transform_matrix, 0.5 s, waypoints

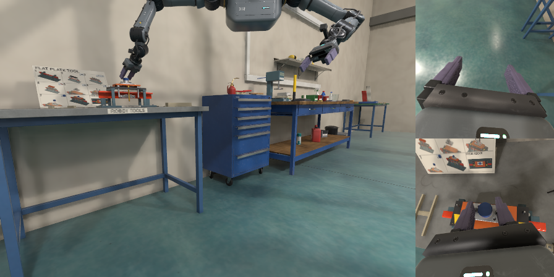R 82 -787 1049, -38 -66 -65, -87 50 0, 46. L 478 187 1028, 53 -58 -62, -80 -59 -12, 94. Base. Camera 1380 -194 869, -99 -6 -16, -6 100 -1
right matrix: -0.323 -0.867 -0.380 0.082 -0.562 0.499 -0.660 -0.787 0.762 0.000 -0.648 1.049; gripper: 0.046
left matrix: 0.295 -0.796 0.528 0.478 -0.554 -0.593 -0.585 0.187 0.779 -0.120 -0.616 1.028; gripper: 0.094
base: 0.000 0.000 0.000

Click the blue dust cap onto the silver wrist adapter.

right matrix: -0.323 -0.867 -0.380 0.082 -0.562 0.499 -0.660 -0.788 0.762 0.000 -0.648 1.131
